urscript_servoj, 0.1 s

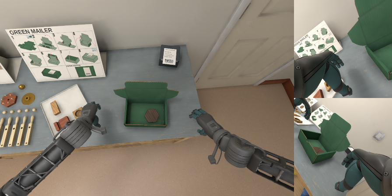R joints -15 79 -35 137 -9 -35 69, 348 -229 945, 21 8 -97, 88 41 22, 60, tips 15 10 124, 21 84 126, 4 84 125, -12 85 122. L joints -12 46 -25 132 3 -74 57, 386 237 930, 0 -1 -100, -99 -16 0, 75, tips 15 -2 125, 21 -91 126, 4 -92 126, -12 -92 121. Torso joints 638. Base. Head 0 69. Camera 216 0 1616, 36 0 -93, 0 -100 0
servoj([-0.2676, 1.3733, -0.6159, 2.3943, -0.1546, -0.6054, 1.1967]) # right
rq_move(97) # right
set_thumb([0.015, 0.010, 0.124]) # right
set_index([0.021, 0.084, 0.126]) # right
set_middle([0.004, 0.084, 0.125]) # right
set_ring([-0.012, 0.085, 0.122]) # right
servoj([-0.2115, 0.8047, -0.4398, 2.3102, 0.0496, -1.2880, 1.0022]) # left
rq_move(57) # left
set_thumb([0.015, -0.002, 0.125]) # left
set_index([0.021, -0.091, 0.126]) # left
set_middle([0.004, -0.092, 0.126]) # left
set_ring([-0.012, -0.092, 0.121]) # left
set_torso([0.638])
set_base([0.000, 0.000, 0.0000])
set_head([-0.0009, 1.1997])

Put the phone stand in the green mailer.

servoj([-0.2677, 1.3731, -0.6162, 2.3949, -0.1552, -0.6074, 1.1962]) # right
set_thumb([0.015, 0.009, 0.125]) # right
set_index([0.021, 0.084, 0.125]) # right
set_ring([-0.012, 0.084, 0.122]) # right
servoj([-0.3511, 0.8957, -0.2754, 2.2976, 0.0951, -1.2218, 1.0928]) # left
set_base([0.000, 0.000, 0.0001])
set_head([0.0019, 1.1991])
